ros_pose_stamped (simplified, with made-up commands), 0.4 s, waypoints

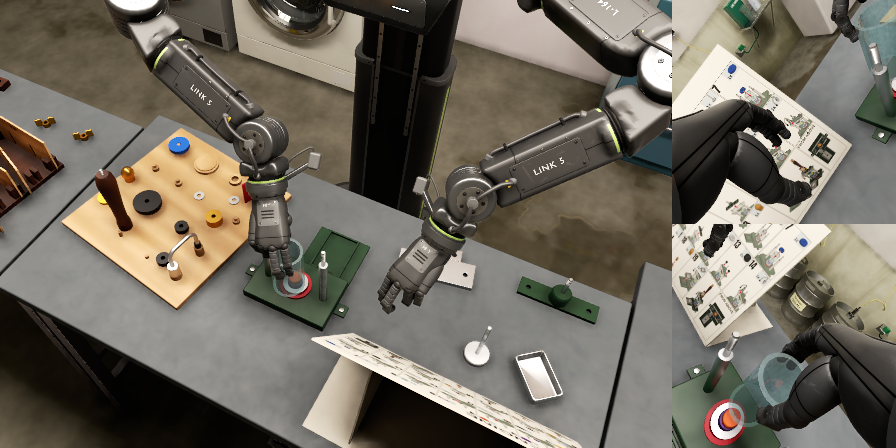R 511 39 154, -5 12 -99, 90 44 1, 51, tips 13 7 105, 20 70 105, 5 71 105, -8 35 48, -18 35 43. L 496 240 173, 0 0 -100, -94 35 0, 50, tips 13 -8 105, 20 -70 106, 5 -71 105, -9 -34 56, -18 -33 50. Base. Camera 964 340 985, -53 -25 -81, -45 89 2
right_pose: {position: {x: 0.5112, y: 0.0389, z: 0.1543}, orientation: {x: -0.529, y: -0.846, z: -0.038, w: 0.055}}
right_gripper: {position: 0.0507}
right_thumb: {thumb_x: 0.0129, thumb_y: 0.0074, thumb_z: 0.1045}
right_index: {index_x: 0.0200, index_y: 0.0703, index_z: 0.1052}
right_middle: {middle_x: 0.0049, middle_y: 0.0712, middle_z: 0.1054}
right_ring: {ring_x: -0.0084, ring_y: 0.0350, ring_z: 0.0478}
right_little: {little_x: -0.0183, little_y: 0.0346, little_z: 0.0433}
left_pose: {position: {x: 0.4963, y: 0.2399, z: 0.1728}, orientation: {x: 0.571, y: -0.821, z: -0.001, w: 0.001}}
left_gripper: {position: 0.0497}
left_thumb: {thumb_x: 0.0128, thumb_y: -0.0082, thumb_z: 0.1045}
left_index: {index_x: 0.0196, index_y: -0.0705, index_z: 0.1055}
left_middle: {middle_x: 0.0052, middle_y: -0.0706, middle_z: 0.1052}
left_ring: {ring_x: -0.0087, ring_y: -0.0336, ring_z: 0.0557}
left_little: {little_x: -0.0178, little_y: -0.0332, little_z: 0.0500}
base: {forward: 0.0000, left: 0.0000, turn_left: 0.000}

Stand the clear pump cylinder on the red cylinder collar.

right_pose: {position: {x: 0.4870, y: 0.0376, z: 0.1276}, orientation: {x: -0.499, y: -0.864, z: -0.036, w: 0.061}}
right_gripper: {position: 0.0357}
right_thumb: {thumb_x: 0.0138, thumb_y: 0.0238, thumb_z: 0.1027}
right_index: {index_x: 0.0198, index_y: 0.0622, index_z: 0.1053}
right_middle: {middle_x: 0.0048, middle_y: 0.0641, middle_z: 0.1044}
right_ring: {ring_x: -0.0084, ring_y: 0.0351, ring_z: 0.0476}
right_little: {little_x: -0.0180, little_y: 0.0346, little_z: 0.0433}
left_pose: {position: {x: 0.4965, y: 0.2399, z: 0.1727}, orientation: {x: 0.571, y: -0.821, z: -0.002, w: 0.000}}
left_gripper: {position: 0.0500}
left_thumb: {thumb_x: 0.0129, thumb_y: -0.0076, thumb_z: 0.1045}
left_ring: {ring_x: -0.0087, ring_y: -0.0336, ring_z: 0.0560}
left_little: {little_x: -0.0174, little_y: -0.0333, little_z: 0.0501}
